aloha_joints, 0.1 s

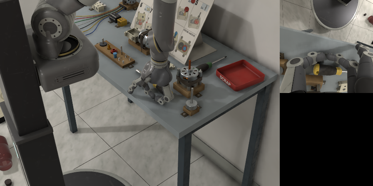R joints 29 49 18 134 -70 10 -63, 385 -31 13, -5 12 -99, -37 92 13, 2, tips 0 -15 159, 30 99 174, 0 11 160, -30 98 175. Torso joints 858. Camera -217 -1133 1046, 34 70 -62, 88 -47 -4
[0.505, 0.851, 0.315, 2.339, -1.227, 0.169, -1.093, 0.02, 0.000, -0.015, 0.159, 0.030, 0.099, 0.174, 0.000, 0.011, 0.160, -0.030, 0.098, 0.175, 0.858]

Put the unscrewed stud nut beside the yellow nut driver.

[0.486, 0.857, 0.299, 2.332, -1.227, 0.158, -1.080, 0.00, 0.000, -0.011, 0.156, 0.030, 0.099, 0.174, 0.000, 0.006, 0.157, -0.030, 0.098, 0.175, 0.858]
